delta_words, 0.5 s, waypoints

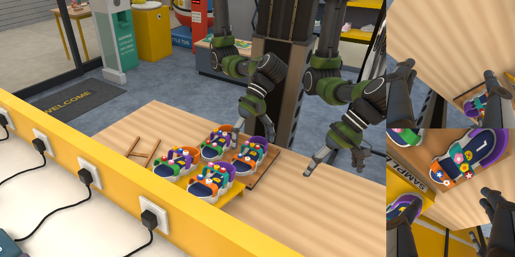R 174 559 722, 5 95 -30, 93 7 36, 113, tips 0 -66 146, 12 65 147, -12 64 147. L 373 556 580, 0 100 0, -99 0 -14, 126, tips 0 75 146, 12 -74 146, -12 -74 146. Base. Camera 691, -2 57 82, 100 3 0

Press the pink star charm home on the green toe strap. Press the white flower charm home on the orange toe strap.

R left 11 up 6 away 13 tipnear 14 cw 49 tipright 26 open 13t500490499i500510499m500510499 L left 11 up 3 away 11 cw 2t500500500m500500500 B500500500
